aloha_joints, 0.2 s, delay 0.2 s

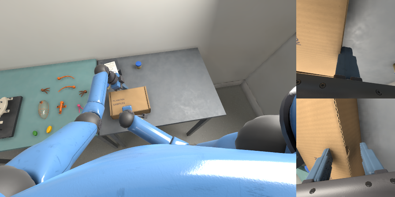R joints -49 -1 93 -23 -72 -38, 421 47 66, 50 0 -87, -87 -1 -50, 57. L joints -8 29 54 26 -80 -88, 588 48 70, -1 -44 -90, 100 -2 0, 0. Torso joints 787. Base. Camera 91 -12 892, 43 -8 -90, -18 -98 0
[-0.136, 0.499, 0.936, 0.457, -1.400, -1.530, 0.00, -0.853, -0.019, 1.615, -0.407, -1.258, -0.666, 0.61, 0.787, 0.000, 0.000, 0.000]

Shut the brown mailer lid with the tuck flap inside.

[-0.143, 0.483, 1.056, 0.410, -1.428, -1.477, 0.00, -0.832, -0.041, 1.757, -0.362, -1.357, -0.734, 0.59, 0.787, 0.000, 0.000, 0.000]
